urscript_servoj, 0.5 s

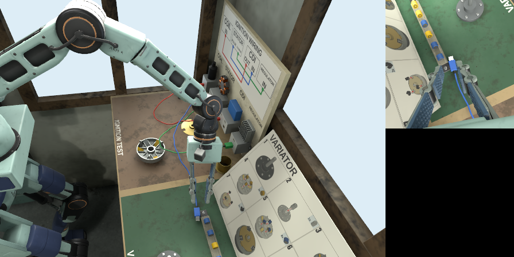R joints 1 53 -10 78 -26 54 112, 589 -208 77, -11 -48 -87, -98 21 0, 29. Torso joints 363. Base. Camera 399 -579 796, 24 65 -72, 96 -26 9
servoj([0.0101, 0.9333, -0.1822, 1.3697, -0.4587, 0.9498, 1.9521])
rq_move(201)
set_torso([0.363])
set_base([0.000, 0.000, 0.0000])

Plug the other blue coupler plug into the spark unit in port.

servoj([0.0738, 0.9607, -0.1606, 1.3975, -0.4274, 0.8576, 1.9166])
